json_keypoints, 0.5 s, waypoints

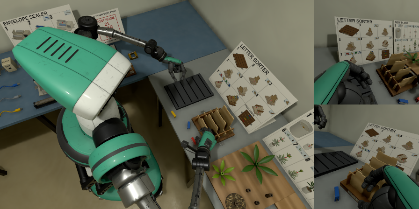R 434 -179 91, 13 50 -85, 90 30 32, 25, tips 15 27 124, 23 66 125, 6 67 125, -10 40 66, -21 40 59. L 472 115 193, -11 -70 -70, -99 16 0, 19, tips 15 -30 124, 24 -64 125, 6 -64 126, -10 -41 66, -21 -39 59. Base. Camera 86 -406 1058, 21 44 -87, 89 -46 -2
{"right": {"points": [417.6, -239.7, 193.2, 413.4, -186.0, 83.7, 453.6, -172.4, 97.9], "thumb": [15.0, 26.9, 124.3], "index": [23.3, 66.4, 124.8], "middle": [6.0, 67.0, 125.0], "ring": [-10.2, 40.2, 65.8], "little": [-21.1, 39.6, 59.3]}, "left": {"points": [484.8, 199.5, 277.7, 452.4, 118.3, 193.1, 490.9, 112.2, 193.3], "thumb": [14.8, -29.7, 124.3], "index": [23.5, -63.7, 125.5], "middle": [6.2, -63.7, 125.8], "ring": [-10.1, -40.8, 66.2], "little": [-21.1, -39.4, 59.3]}, "base": [0.0, 0.0, 0.000]}

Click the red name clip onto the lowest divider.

{"right": {"points": [386.8, -271.5, 158.5, 390.4, -203.8, 56.9, 433.7, -202.6, 69.3], "thumb": [15.1, 27.0, 124.3], "ring": [-10.3, 40.2, 65.4], "little": [-20.7, 39.6, 59.4]}, "left": {"points": [484.8, 199.4, 277.7, 452.6, 118.3, 193.1, 490.8, 112.2, 193.3], "thumb": [15.0, -29.7, 124.3], "index": [23.5, -63.4, 125.5], "ring": [-10.2, -40.8, 66.3], "little": [-20.7, -39.4, 59.3]}}
